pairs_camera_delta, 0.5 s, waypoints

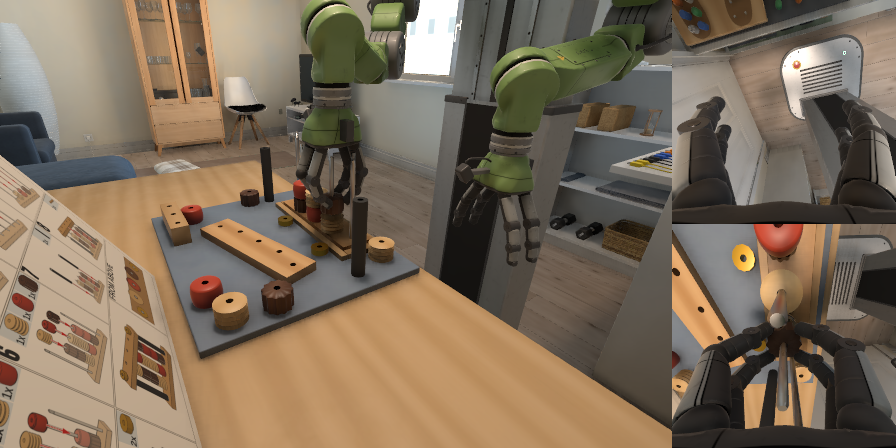R -7 -49 618, 0 90 43, 85 -22 47, 23, tips 19 -19 146, 18 20 146, -18 19 146, -18 -19 146. L 274 21 626, 0 90 43, -28 -41 87, 126, tips 18 74 147, 18 -74 147, -18 -74 147, -18 74 147. Base. Camera 1095, 0 -90 -43

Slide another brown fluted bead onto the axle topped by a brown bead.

R: position x=-10 y=-87 z=-72 rotation rx=-0.1 ry=-7.5 rz=-3.8 grip=+22 thumb thumb_x=-1 thumb_y=-11 thumb_z=+1 index index_x=+0 index_y=+11 index_z=+1 middle middle_x=+0 middle_y=+11 middle_z=+1 ring ring_x=+0 ring_y=-11 ring_z=+1 | L: position x=+0 y=+0 z=+0 | base forward=+0 left=+0 turn_left=+0.0
